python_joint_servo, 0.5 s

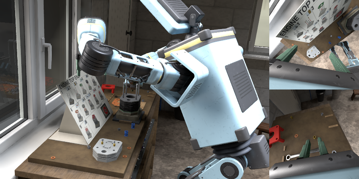R joints 124 23 -124 82 -119 86 133, 625 -292 87, 30 -65 -70, -91 -42 0, 26. L joints 147 64 -94 112 -71 104 20, 439 328 341, -1 0 -100, -51 -86 1, 110. Torso joints 364. Base. Camera -434 1259 665, 54 -79 -29, -81 -58 7
right.servo_j([2.158, 0.397, -2.169, 1.429, -2.080, 1.509, 2.317])
right.gripper.move(0.026)
left.servo_j([2.570, 1.110, -1.648, 1.951, -1.236, 1.814, 0.340])
left.gripper.move(0.110)
torso.move(0.364)
base.move(0.000, 0.000, 0.000)

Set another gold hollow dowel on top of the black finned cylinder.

right.servo_j([2.114, 0.401, -2.179, 1.358, -2.103, 1.459, 2.295])
